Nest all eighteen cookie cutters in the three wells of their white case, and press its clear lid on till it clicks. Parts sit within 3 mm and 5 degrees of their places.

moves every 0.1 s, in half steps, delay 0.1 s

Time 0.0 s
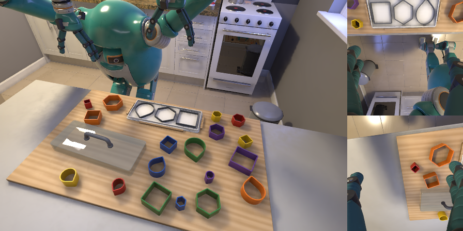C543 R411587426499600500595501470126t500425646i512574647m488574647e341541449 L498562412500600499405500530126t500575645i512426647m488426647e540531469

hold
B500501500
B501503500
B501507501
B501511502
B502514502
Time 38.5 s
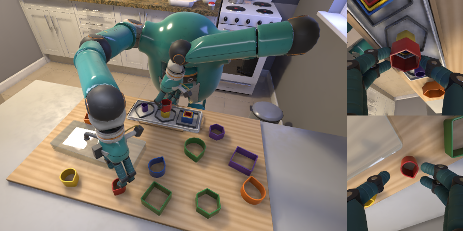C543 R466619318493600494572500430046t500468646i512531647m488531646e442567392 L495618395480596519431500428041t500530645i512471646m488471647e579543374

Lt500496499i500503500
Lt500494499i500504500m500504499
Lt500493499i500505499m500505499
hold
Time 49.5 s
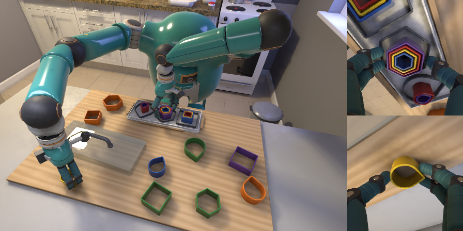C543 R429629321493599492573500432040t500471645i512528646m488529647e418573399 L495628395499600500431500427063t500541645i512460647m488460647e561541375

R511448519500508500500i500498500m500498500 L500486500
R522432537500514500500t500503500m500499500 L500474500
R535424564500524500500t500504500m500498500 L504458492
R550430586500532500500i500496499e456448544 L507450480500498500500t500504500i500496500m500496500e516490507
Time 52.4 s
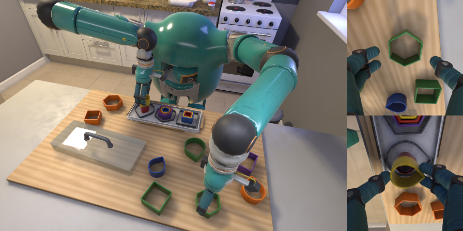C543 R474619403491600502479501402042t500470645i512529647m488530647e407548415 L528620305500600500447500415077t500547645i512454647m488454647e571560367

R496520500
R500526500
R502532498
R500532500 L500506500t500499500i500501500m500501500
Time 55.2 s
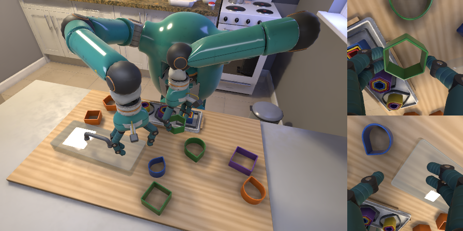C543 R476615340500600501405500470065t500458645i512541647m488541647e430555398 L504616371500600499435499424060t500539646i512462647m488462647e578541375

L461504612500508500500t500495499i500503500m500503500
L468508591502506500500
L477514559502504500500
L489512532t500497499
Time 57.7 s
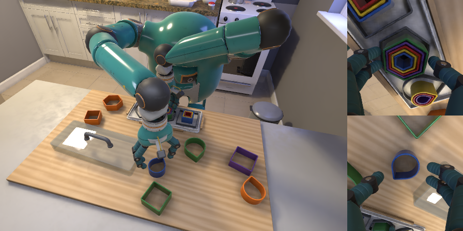C543 R492620332500600500405500469065t500458645i512541647m488541647e448561392 L495628395500600501431500427072t500545645i512456647m488456647e561541375

hold
L500492500
L500478500
L504462496500496500500
L511450486500490500500
L528454465500480500500t500501500i500499500m500499500
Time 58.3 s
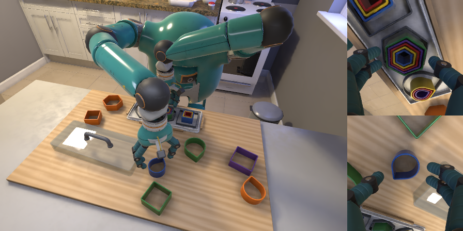C543 R492620332500600500405500469065t500458645i512541647m488541647e448561392 L495624395500600501432500427073t500545645i512456647m488456647e563539376

L549472440500464500500
L568488419500450500500t500501500e582498506
L580496405500440500500
L585498398500436500500
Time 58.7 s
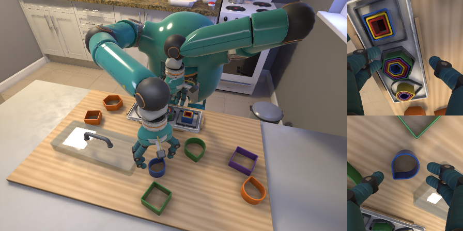C543 R492620332500600500405500469065t500458645i512541647m488541647e448561392 L505617383499600501453500412074t500546645i512455647m488455647e577537377

L587500396500434498500
L587500394500434498500
L585500394498434498500e556512512
L585500396498436498500e544510512
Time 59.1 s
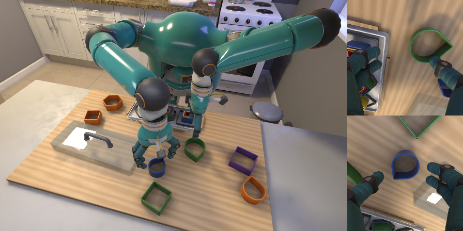C543 R492620332500600500405500469065t500458645i512541647m488541647e448561392 L524617360499600501500501400074t500546645i512455647m488455647e594541379

L585500396498436498500e534514507
L587502396498434498500e524516503
L587500396498434498500
L580502399500438500500
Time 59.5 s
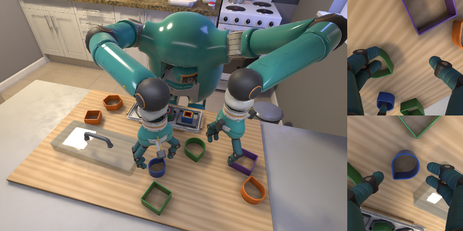C543 R492620332500600500405500469065t500458645i512541647m488541647e448561392 L543617337500600500548501412074t500546645i512455647m488455647e602544381

L576504405500444500500
L561510425498454498500
L538516450498470498500
L519514473498484498500
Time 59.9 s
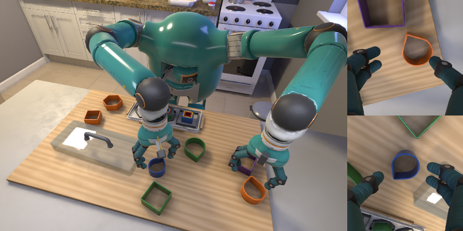C543 R492620332500600500405500469065t500458645i512541647m488541647e448561392 L560618318499600501580501440074t500546645i512455647m488455647e602549378

hold
L502502500
hold
L500500500
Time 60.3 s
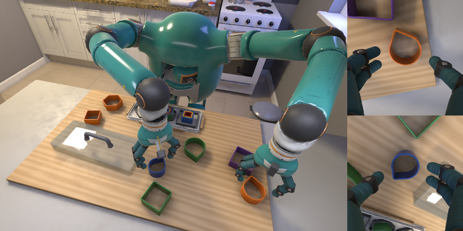C543 R492620332500600500405500469065t500458645i512541647m488541647e448561392 L562620314500600500584500446074t500546645i512455647m488455647e601550377

R500506500t500501500i500499500m500499500
R500514500
R498526500t500503500i500498500m500498500
R498536498t500510499i500493499m500493499
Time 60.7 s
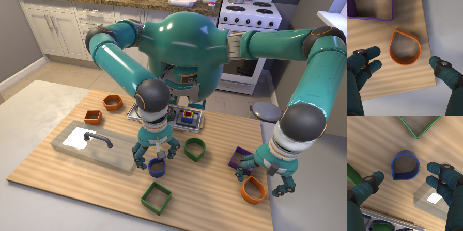C543 R492621332500600500405500469064t500459645i512540647m488540647e447561392 L562620314500600500584500445074t500546645i512455647m488455647e601550377

R500538498t500505500i500495500m500495500
R500532500t500507499i500494499m500494499
R500518500t500514497i500488498m500488498
R500508500t500515497i500488498m500488498
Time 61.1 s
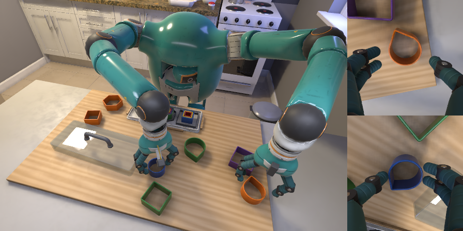C543 R492629332500600500405500469052t500466645i512535646m488535646e447565391 L562620314500600500584500445074t500546645i512455647m488455647e601550377

Rt500514497i500489498m500488498
Rt500515497i500488498m500487498
Rt500514497i500489498
Rt500511498i500491499m500490499
R500496500t500509498i500494499m500492499
R500484500t500507499i500495500m500494500
R500464506500492500500t500505500i500496500m500495500e500472506
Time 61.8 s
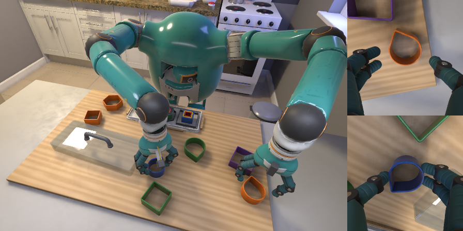C543 R492629332500600500405500469046t500468645i512532646m488533646e447566391 L562620314500600500584500445074t500546645i512455647m488455647e601550377

R495444514500482500500i500497500
R493444524498468500500t500504499m500496499
R491460534500452500500t500503499i500498499m500497499
R488476542500440500500t500502500i500499500
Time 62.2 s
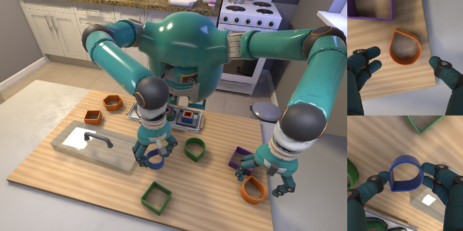C543 R491619335500600500410500457047t500468646i512532647m488533647e444559393 L562620314500600500584500445074t500546645i512455647m488455647e601550377

R488488546500436500500t500502500m500498500
R488498550500434500500t500504499i500498500m500497500
R488500550500434498500t500505499e457492514
R488500548500434498500m500496499
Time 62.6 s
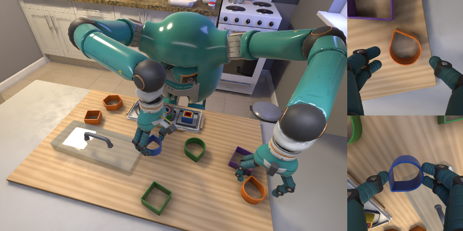C543 R489616345500600499440499420048t500467646i512532647m488533647e434557396 L562620314500600500584500445074t500546645i512455647m488455647e601550377

R488498548500434500500
R488500548500434500500
R488500548502434500500t500503500
R486500547502434500500e467498517
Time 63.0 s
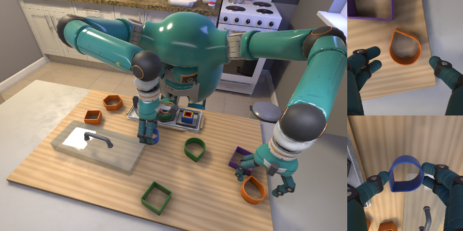C543 R486616356500600499485499401048t500467645i512532647m488533646e425556400 L562620314500600500584500445074t500546645i512455647m488455647e601550377

R486500547500434500500
R488500548500432500500t500504499m500497500 L500500500
R488500548500432500500t500503499
R488500548500434500500i500499500m500498500
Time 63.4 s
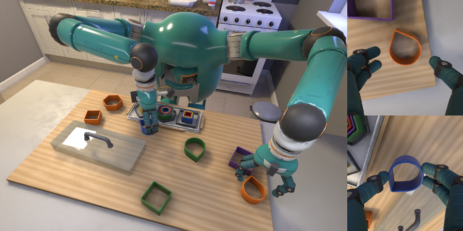C543 R483616366500600499535499406048t500467646i512532647m488533646e418557403 L562620314500600500584500445074t500546645i512455647m488455647e601550377

R488500548500434500500e477500515
R488500548502434500500t500504500i500498500m500497500
R488500548502434502500t500505499i500497499m500496499
R488500548500434502500
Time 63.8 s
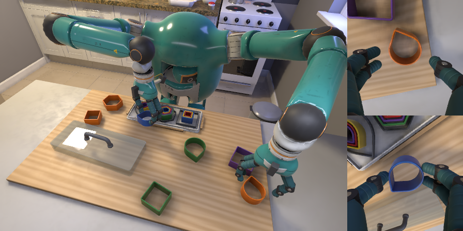C543 R481616377501600500576499435048t500467645i512533647m488533647e411557407 L562620314500600500584500445074t500546645i512455647m488455647e601550377

R488500548500434500500t500504499
R488500548502434500500t500503500i500498500m500497500e473502519
R488500548502434500500m500496500
R488498548500434500500t500504499i500497500
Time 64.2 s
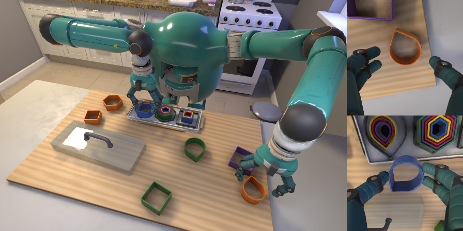C543 R478617387500600500598500480048t500467645i512532646m488533646e406559410 L562620314500600500584500445074t500546645i512455647m488455647e601550377

R488500548500434500500
R488502546500436500500t500503499i500498500m500497500
R488504542502442502500i500499500
R491510534502454502500e490502510
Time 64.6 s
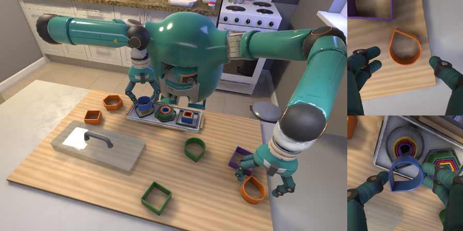C543 R475616397501600500596500528048t500467645i512532647m488533647e401560414 L562620314500600500584500445074t500546645i512455647m488455647e601550377

R495514522500468500500
R497512512500482500500
hold
hold
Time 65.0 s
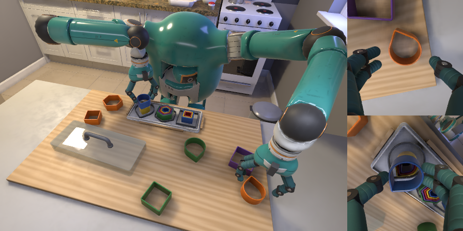C543 R474619403500600500585500552048t500467645i512532647m488533647e400561416 L562620314500600500584500445074t500546645i512455647m488455647e601550377

hold
R500504504498502498500 L500510500t500499500i500501500m500501500
R502508506496504498500 L500522500i500500499m500500499
R500514504 L500532500t500494500i500504500m500504500
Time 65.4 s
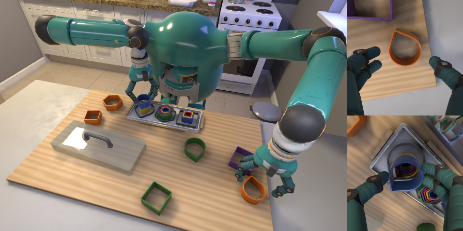C543 R474620403501600499586500552048t500467645i512532647m488533647e399561416 L562621314500600500584500445074t500546645i512455647m488455647e601550377

R500522502 L500538500t500497500i500503500m500503500
R500530500 L500534500t500493500i500506500m500506500
R500534500 L500526500t500483498i500514499m500514499
R500528500 L500514500t500499500i500501500m500501500
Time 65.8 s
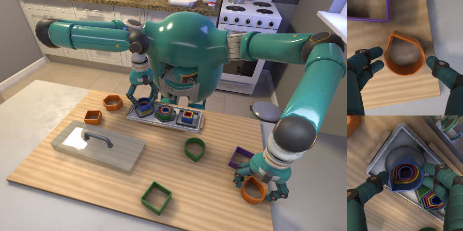C543 R474625404501600499586500551048t500467645i512532647m488533647e399564415 L562628314500600500584500445062t500540645i512460646m488460646e601553376

R500520500t500502500m500498500 Lt500491498i500508499m500508499
R500512500t500501500i500499500m500499500 Lt500487498i500511499m500510499
Rt500499500i500501500m500501500 Lt500488498i500509499m500508499
Rt500498500i500503500m500502500 Lt500491499
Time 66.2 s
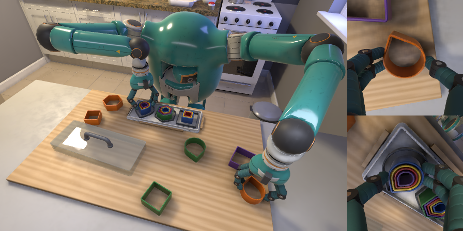C543 R474628404501600499586500551050t500466645i512533647m488534647e399567414 L562630314500600500584500445056t500536645i512463646m488464646e601554376

Rt500496500i500504500m500504500 Lt500493500i500506500m500504500
Rt500495500i500505500m500505500 Lt500495500i500504500m500503500
Rt500495500i500504500 Lt500496500m500502500
Lt500497500i500503500m500502500
Lt500498500m500501500
Li500502500
L500500500t500498500
L500488502m500501500
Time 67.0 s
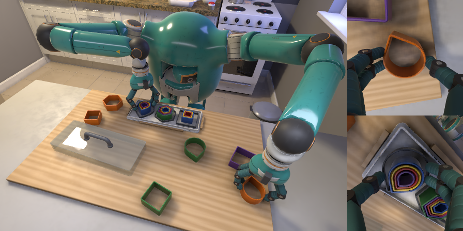C543 R474629404501600499586500551061t500460645i512538647m488539647e399567414 L562629314500600500584500445057t500537646i512463647m488463646e601554376

R500496500 L498470504500504500500
R500486500 L485450511500514502500e499474512
R500474500 L473440525500528500500t500496500i500503500
R492460498500502500500 L458450542500544500500m500502500
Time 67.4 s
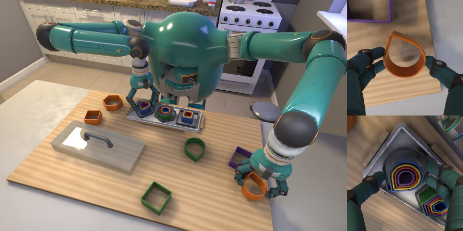C543 R474627404501600499586500551061t500460645i512538647m488539647e399566415 L561624315500600500581500441058t500538646i512462647m488463647e601551377

R482452495500504500500t500497500i500504500m500503500 L446468556500558500500
R459462486500510500500 L439486561500566500500t500498499
R433476477500518500500i500503500e459486558 L435496565500568500500m500501500
R407488468502526500500 L433500565500568500500i500502500
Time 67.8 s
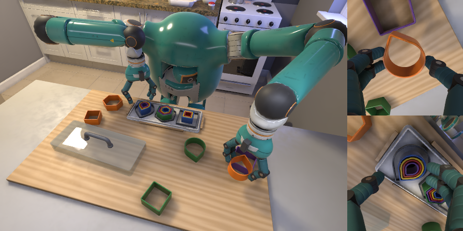C543 R469619402501600498588500548065t500458645i512541647m488541647e395562420 L550616326500600500552500414058t500537646i512462647m488463647e602546379

R392496463502532502500t500499500 L433498565502570500500
R384502461502534502500 L435500565502570500500t500496500i500503500m500502500
R384502461500532502500 L435500563500568500500e474490495
R396504463500530502500 L435500563500568502500e470488495
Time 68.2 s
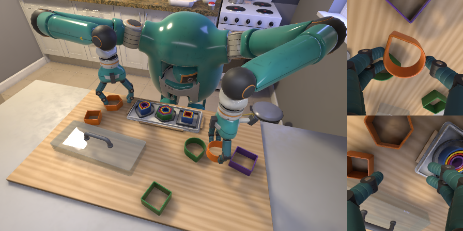C543 R447617394501600499596500527067t500457645i512542647m488542647e385563436 L535616341501600500501500400058t500538645i512462647m488463647e598545379

R411508470502526500500 L437500565502568502500e468492493
R437512477500518500500 L437500565502568500500t500498500e462494490
R463514486500510502500 L435502565500570500500e458494490
R482510495500506502500 L435500563500568500500i500502500m500501500
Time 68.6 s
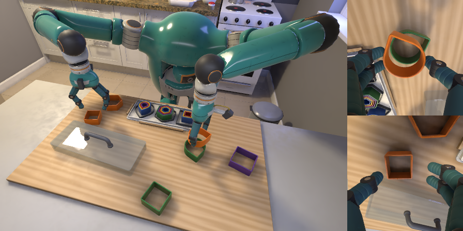C543 R428619387501600500600499509067t500457645i512542647m488542647e381564446 L521616355500600499452500412058t500537646i512462647m488463647e591542377

L435500563502568500500t500498500
L437500565502568500500
L437500565500568502500
L435500563500570502500e440498495
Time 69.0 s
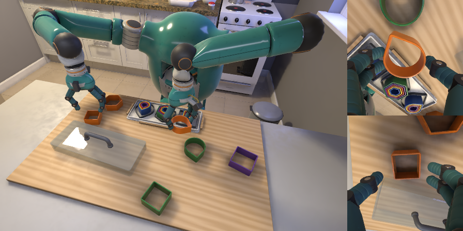C543 R426620387500600500600500506067t500457645i512542647m488542647e380564446 L507616369500600499414500448058t500538646i512462647m488463647e580542375

L435500563502570502500e436500497
L435500565502568500500e432502499
L435500565500568500500
L435500563500568502500
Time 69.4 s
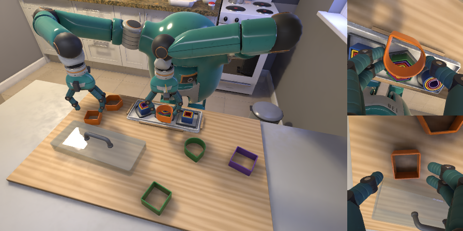C543 R426620387500600500600500506067t500457645i512542647m488542647e380564446 L493616383500600500400500498058t500538646i512462647m488463647e565542374

L435500561502568502500
L439502559502564502500
L448506554500556500500
L462512538500540500500e453506512
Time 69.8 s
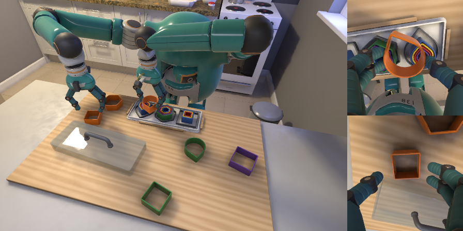C543 R426620387500600500600500506067t500457645i512542647m488542647e380564446 L479616396499600500412499547058t500538646i512462647m488463647e550545375

L477514523500524502500
L490510510500512502500
hold
hold
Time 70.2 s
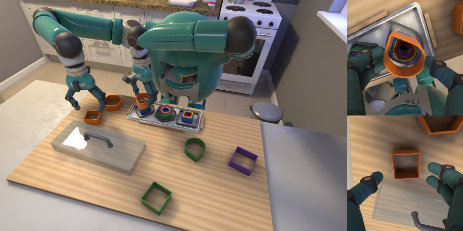C543 R426620387500600500600500506067t500457645i512542647m488542647e380564446 L473619402499600500424499565058t500538646i512462647m488463647e542546377

hold
L500502502498500502500
L502508502494500502500
L502516502
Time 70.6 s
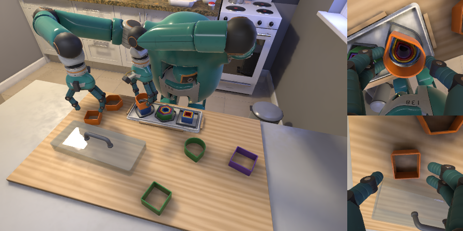C543 R426620387500600500600500506067t500457645i512542647m488542647e380564446 L473619402498600499424499565058t500538646i512462647m488463647e542546377

L500522500
L500530500
R500502498t500501500i500499500m500499500 L500534500
R502510498 L500528500
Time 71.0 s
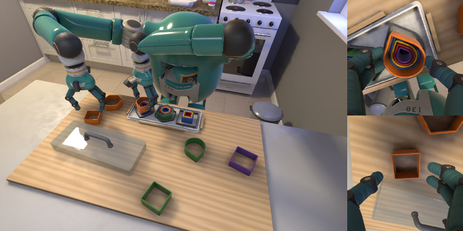C543 R426620387500600500600500506067t500457645i512542647m488542647e380564446 L473624403498600497424500565058t500538646i512462647m488463647e541548376

R504522500m500500499 L500520500
R504534502t500506500i500496500m500496500 Lt500499500i500501500
R502540500t500503500i500497500m500497500 L500504500t500501500i500499500m500499500
R500534500t500504500i500496500m500496500 Lt500502500i500498500m500497500
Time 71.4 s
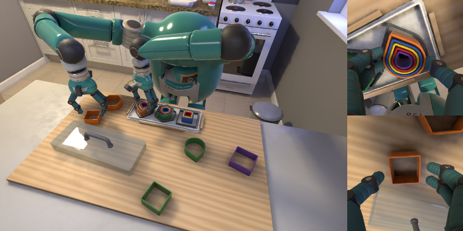C543 R427625387500600500600500506062t500460645i512540647m488539647e380566446 L473628403498600497424500565058t500538646i512462647m488463647e540550376

R500526500t500515497i500488498m500488498 L500498500t500504500i500496500m500496500
R500514500t500505500i500495500m500495500 L500486500t500505500i500495500m500495500
Rt500508499i500494499m500493499 L500472498t500505500m500496500
Rt500512498i500491499m500490499 L502458490m500497500
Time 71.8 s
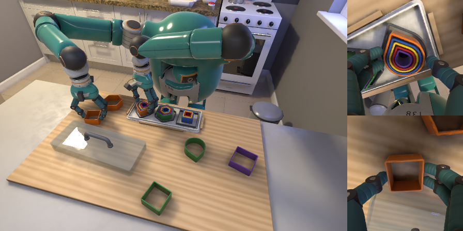C543 R427630386500600500600500506051t500466645i512534646m488534646e380567445 L473626403498600497424500565067t500542646i512458647m488459647e541550376

R500500500 L505452478498500502500t500504500i500496500m500496500
R502490500i500491499 L510462452498498502500m500496500
R506474500t500509498i500493499m500493499 L515476425498496502500
R524454501500502500500t500507499i500495499m500494499 L520490399498494504500e551506482
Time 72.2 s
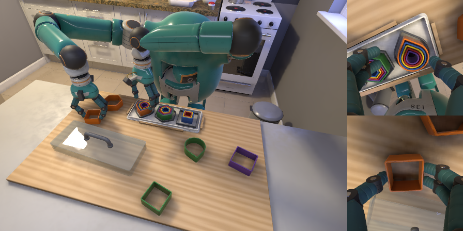C543 R427628387500600500600500506049t500467645i512533646m488533646e380567445 L474617395497600496423500564075t500546646i512454647m488455647e545547376

R548442500500504500500t500505500i500496500m500496500e515476473 L525498383496494504500e553510482
R582450502500508500500t500504500i500497500 L527500377494494504500e549516482
R608466503500510500500m500497500 L527500377494494504500e541520484
R624484503500510500500t500503500i500498500 L528500373496494504500e535518488
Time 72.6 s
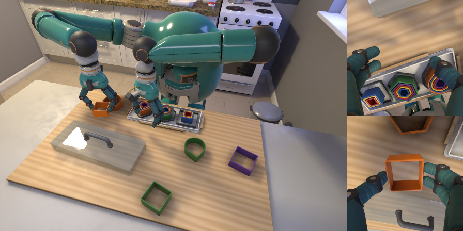C543 R440618387500600500600500502050t500466646i512534647m488534647e383563439 L480616370494600493421500561076t500547646i512454647m488454647e556549372

R630494504500512500500m500498500 L526500373496494504500
R634498506500512500500t500502500i500499500 L525500377494494504500
R634500506500512498500e588486408 L527500377492494504500
R634500504500514498500m500498500 L526500375494494504500
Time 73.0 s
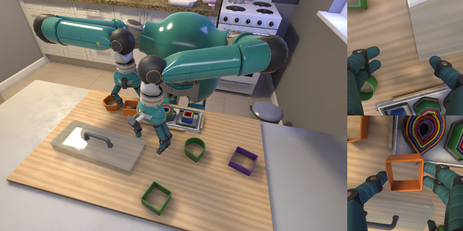C543 R468616389499600500600501493051t500465646i512534647m488534647e396562419 L486617342492599489418500557076t500547646i512454647m488454647e562554369

R632500504500514498500 L523500379494494504500
R632500506500512498500m500499500 L523504389494494504500
R630500506500512498500t500501500i500499500e617486445 L520508403494494504500
R620502505500510498500e610488459 L513512431
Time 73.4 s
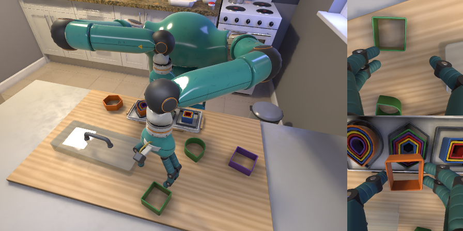C543 R497617390499600500599501483051t500465646i512534647m488534647e420559401 L492617317491599486415500553076t500547646i512454647m488454647e560560367

R604504505500510498500e597496470 L506514458496498502500
R574510505t500502499e573502481 L501510482
R546512502500504498500m500498499e542504490
R520510501
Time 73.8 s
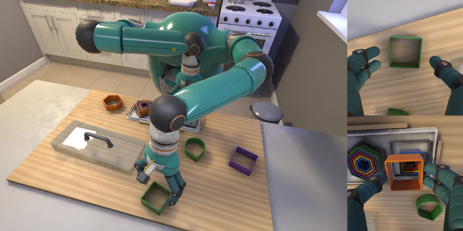C543 R517618391499600500597501477051t500465646i512534647m488534647e441557394 L494620309490598484415500552076t500547646i512454647m488454647e556564367

Rt500504499i500497499m500497499 L498498500
Rt500507499i500496499m500495499
Rt500508498i500495499m500494499
Rt500507499 L498502500
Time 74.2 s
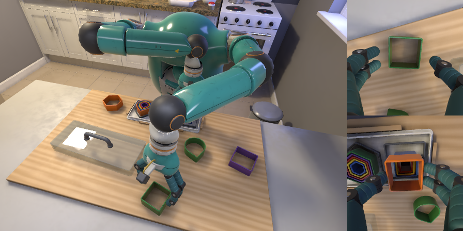C543 R518619391499600500597501477050t500466645i512534646m488534646e443558394 L493619309490598484415500552076t500547646i512454647m488454647e556564367

R500504500m500495500 L498510500t500496500i500502500m500503500
R502508502502500500500t500505500i500496500 L498520498t500498500m500502500
R502516502m500496500 L500532498t500493500i500505500m500506500
R500522500502500500500t500504499i500497499 L500540498t500498500i500502500m500503500
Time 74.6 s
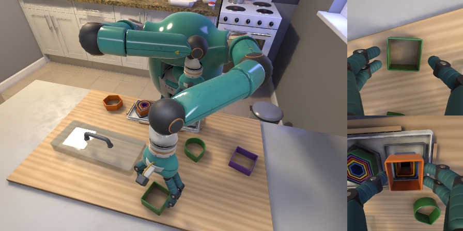C543 R518620391500600501597501477050t500466646i512534647m488534647e443559394 L493622308490598484415500552072t500545646i512455647m488456647e556565367

R500530500t500503499i500498499m500497499 L500536498t500495499i500504499m500505499
R500534500i500498500m500498500 L500524500t500485497i500513498m500512498
R500528500i500499500 L500512500t500497500i500505500m500504500
R500520500i500498500m500498500 L500506500t500494499i500504500m500506500
